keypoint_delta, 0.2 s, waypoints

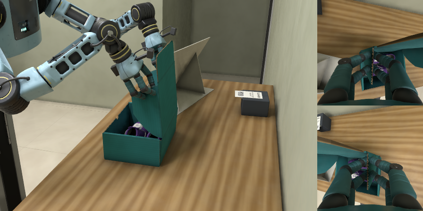R -31 385 986, 51 85 13, -17 24 -95, 0, tips 19 -6 130, 19 5 129, -19 5 129, -19 -7 130. L 28 385 1223, 38 86 -35, -31 -24 -92, 0, tips 18 7 130, 19 -5 129, -19 -5 129, -19 6 130. Base. Camera 636, 0 40 92, 100 -1 0

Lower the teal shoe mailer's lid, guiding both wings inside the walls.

R457524506536472507537476499t500530478i500462466m500460464r500540463 L460524516530473480531475479t500470478i500538466m500539465r500459463 B500500500
